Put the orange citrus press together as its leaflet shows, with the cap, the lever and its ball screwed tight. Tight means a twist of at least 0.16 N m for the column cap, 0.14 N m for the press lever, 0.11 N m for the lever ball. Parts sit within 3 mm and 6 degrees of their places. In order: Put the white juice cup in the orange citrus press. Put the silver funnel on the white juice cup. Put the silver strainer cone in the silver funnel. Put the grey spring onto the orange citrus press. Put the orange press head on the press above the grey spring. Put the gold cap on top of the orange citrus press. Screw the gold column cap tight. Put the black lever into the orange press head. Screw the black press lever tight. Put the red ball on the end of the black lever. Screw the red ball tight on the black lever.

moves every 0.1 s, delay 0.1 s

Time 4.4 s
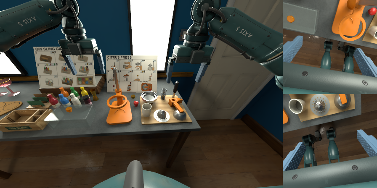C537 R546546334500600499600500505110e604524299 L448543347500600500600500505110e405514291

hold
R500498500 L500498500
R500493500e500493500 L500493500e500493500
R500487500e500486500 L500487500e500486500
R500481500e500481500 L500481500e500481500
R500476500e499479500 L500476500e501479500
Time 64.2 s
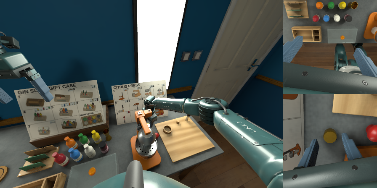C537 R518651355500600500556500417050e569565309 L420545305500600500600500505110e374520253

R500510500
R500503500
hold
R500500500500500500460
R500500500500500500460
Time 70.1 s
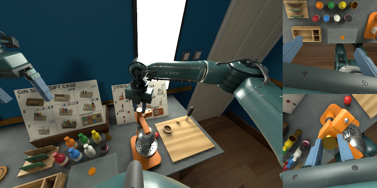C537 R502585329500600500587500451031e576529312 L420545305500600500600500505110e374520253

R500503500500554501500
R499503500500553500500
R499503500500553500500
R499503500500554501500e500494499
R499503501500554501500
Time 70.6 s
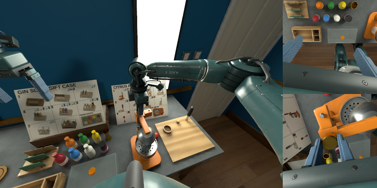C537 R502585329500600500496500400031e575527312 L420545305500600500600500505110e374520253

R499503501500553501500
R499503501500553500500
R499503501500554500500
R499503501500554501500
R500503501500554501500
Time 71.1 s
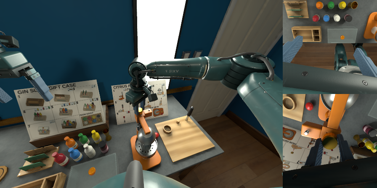C537 R502585329500600500419500441031e575525312 L420545305500600500600500505110e374520253

R500503501500554500500
R500502501500553500500e498493499
R500502501500553500500
R500502501500554500500
R500502501500554500500
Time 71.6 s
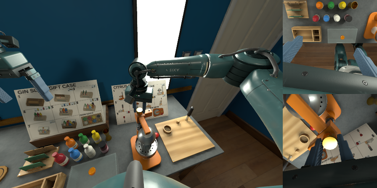C537 R502585329500600500406500535031e575522311 L420545305500600500600500505110e375520253

R500502501500553500500
R500502501501553500500e498491498
R500502501501550500500
R500502501500532500500
hold
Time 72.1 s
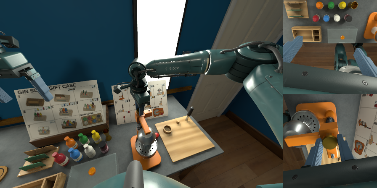C537 R502585329500600500475500597031e574518310 L420545305500600500600500505110e375520253

hold
hold
R500502501500501500515
R500502501500501500511
hold
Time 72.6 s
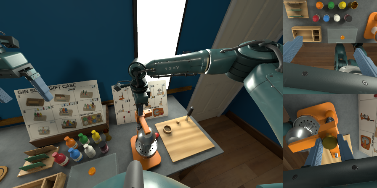C537 R502586329500600500477500597040e574518310 L420545305500600500600500505110e375520253

hold
R500500499500487500500
R500500499500465500500
R500500500500450500500
R500500500500445500500
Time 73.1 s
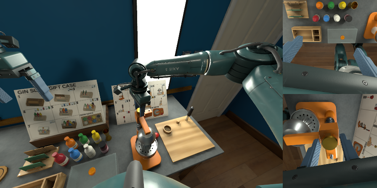C537 R502586329500600500438500578042e574520311 L420545305500600500600500505110e374520253

R500500500500445500500
R501500500500445500500
R500500500500444500500e501505501
R500500501500445500500
R500500500500445500500
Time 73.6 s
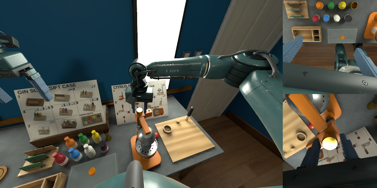C537 R502586329500600500403500475042e575524311 L420545305500600500600500505110e375520253

R500501500500445500500
R500501500500445500500
R500500500501445500500
R500500500501444500500e501502500
R500500500500444499500
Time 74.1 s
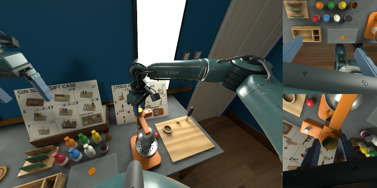C537 R502586329500600500474500404042e576527312 L420545305500600500600500505110e374520253

R500500500500445499500
R500500500500445500500
R500500500500445500500
R500500500500445499500
R500500500500444499500
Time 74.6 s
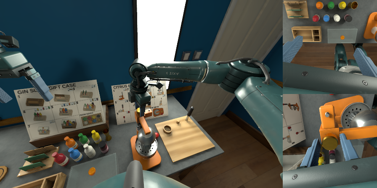C537 R502586329500600500562500422042e576529312 L420545305500600500600500505110e374520253

R500500500500444500500
R500500500500445500500
R500500500500445499500e500500500
R500500500500445499500
R499500500500445499500
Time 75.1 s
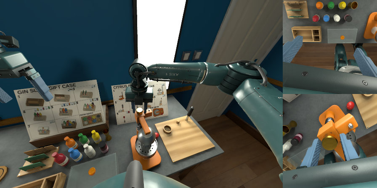C537 R502586329500600500599500515042e576531312 L420545305500600500600500505110e375520253

R500500500500457500500
R500500500500479500500
hold
hold
R500500500500501500460
R500500500500500500460
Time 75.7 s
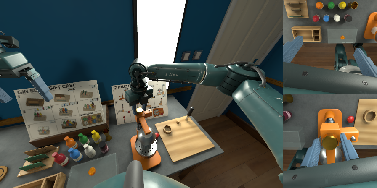C537 R502586329500600500586500552041e576532312 L420545305500600500600500505110e375520253

R500500500500500500460
R500500500500500500467
hold
hold
R500500500500513500500
R500500500500535500500
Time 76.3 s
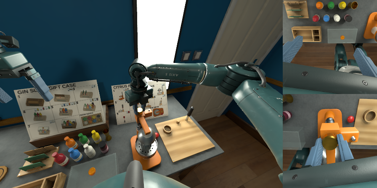C537 R502586329500600500587500550030e576532312 L420545305500600500600500505110e374520253

R500500500500550500500
R500500500500555501500
R500500500500555501500e501494499
R500500500500555501500
R500500500500555501500
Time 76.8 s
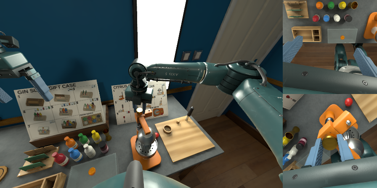C537 R502586329501600500586499449030e575530312 L420545305500600500600500505110e375520253

R500500500500555501500
R499500500501556501500
R499500500501556501500
R499500501501555501500
R499500501501555501500e500493499
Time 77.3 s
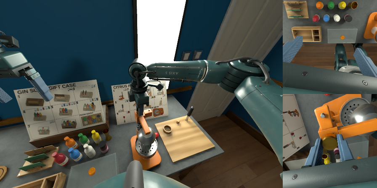C537 R502586329500600499510499400030e575528312 L420545305500600500600500505110e374520253

R499500501501556500500
R499500501501556500500
R499500501501555500500
R499500501501555500500
R500500501501555500500
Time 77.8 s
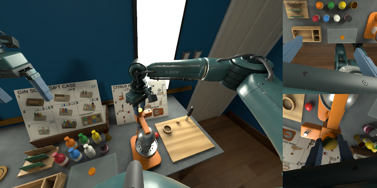C537 R502586329500600499413500450030e575525312 L420545305500600500600500505110e374520253

R500500501501556500500e499490498
R500500501500556500500
R500500501500555500500
R500500501500555500500
R500499501500555500500
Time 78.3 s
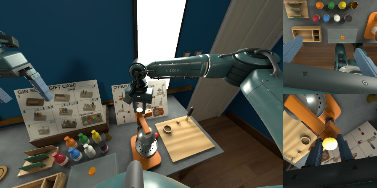C537 R502586329500600500409500541030e575521311 L420545305500600500600500505110e375520253

R500499501501543500500
R500499501501521500500
hold
hold
R500499501500500500514
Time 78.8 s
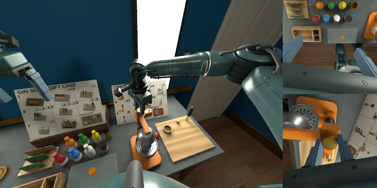C537 R502586329500600500440501580030e574520311 L420545305500600500600500505110e375520253

R500499501500500500511
hold
hold
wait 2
R500501499500496500500
R500501499500477500500
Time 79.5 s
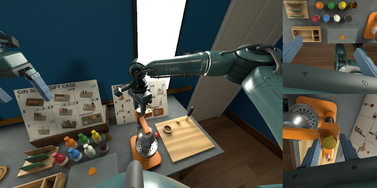C537 R502585329500600500439500579041e574520311 L420545305500600500600500505110e375520253

R500500500500456500500
R500500500500446500500
R500500500500445500500
R500500500500445500500
R501500500500445499500
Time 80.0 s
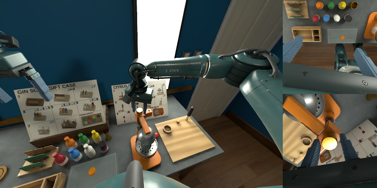C537 R502586329500600500400500495041e575524311 L420545305500600500600500505110e375520253

R501500500500445499500e499503501
R500500500500445500500
R499500500500445500500
R500501500500444500500
R500500500500445500500
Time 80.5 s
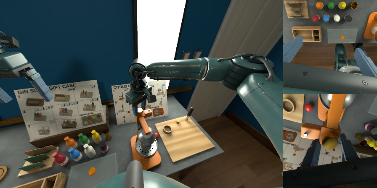C537 R502586329500600500445500416041e575527312 L420545305500600500600500505110e374520253

R500500500500445500500
R500500500500445500500
R500500500500445499500e500501500
R500500500500444499500
R500500500500444500500
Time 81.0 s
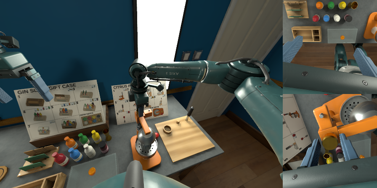C537 R502586329500600500545500411041e575529312 L420545305500600500600500505110e374520253

R500500500500445500500
R500500500500445500500
R500500500500445499500
R500500501500445499500
R499500500500445500500
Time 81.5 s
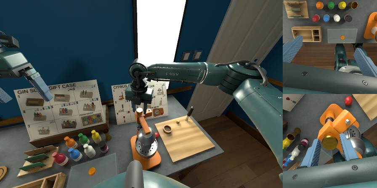C537 R502586329500600500600500494041e576531312 L420545305500600500600500505110e375520253

R500500500500448500500e500500500
R501500500500468499500
R500500500500489500500
hold
R500500500500500500460
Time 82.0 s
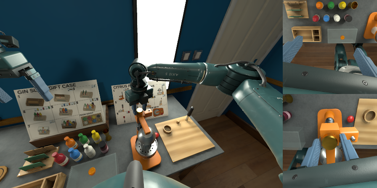C537 R502586329500600500586500552041e576532312 L420545305500600500600500505110e375520253

R500500500500500500460
R500500500500501500461
hold
R500500500500504500500
R500500500500523500500
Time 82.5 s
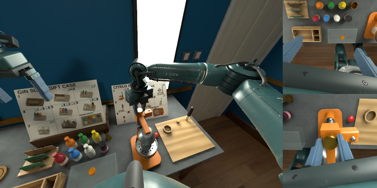C537 R502586329500600500586500551031e576532312 L420545305500600500600500505110e375520253

R500500500500544500500
R500500500500553500500
R500500500500555500500
R500500500500555501500
R500500500500555501500
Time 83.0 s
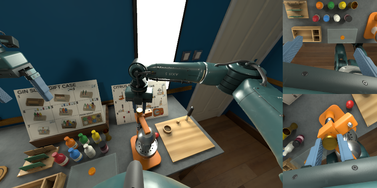C537 R502586329500600500595500468030e576531312 L420545305500600500600500505110e375520253

R500500500500556501500e501493499
R499500500500556501500
R499500500501555501500
R499500500501555501500
R499500500500555501500
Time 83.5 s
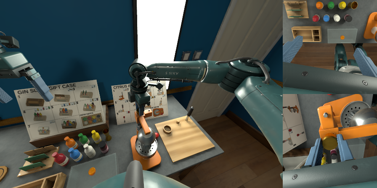C537 R502586329500600500510500400031e575528312 L420545305500600500600500505110e374520253

R499500501501556500500
R499500501501555500500
R499500501501555501500
R499500501501555501500e501491498
R499500501500556500500
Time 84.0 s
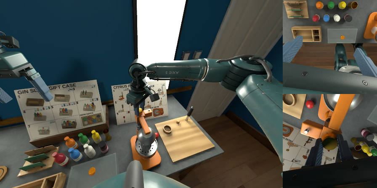C537 R502586329500600500425500434031e575525312 L420545305500600500600500505110e374520253

R499500501500555500500
R499500501501555500500
R500500501501556500500
R500499501500556501500
R500499501500555501500
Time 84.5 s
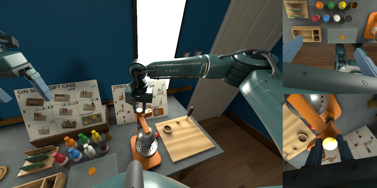C537 R502586329500600500405500532030e575522311 L420545305500600500600500505110e375520253

R500499501500552500500
R500499501501532500500
R500499501501512500500
hold
hold
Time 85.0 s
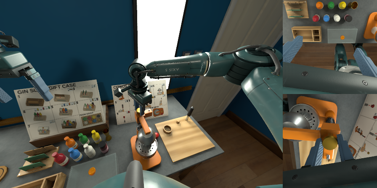C537 R502586329500600500440501580030e574521311 L420545305500600500600500505110e375520253

R500499501500499500514
R500499501500499500511
hold
hold
R500501500500496500500
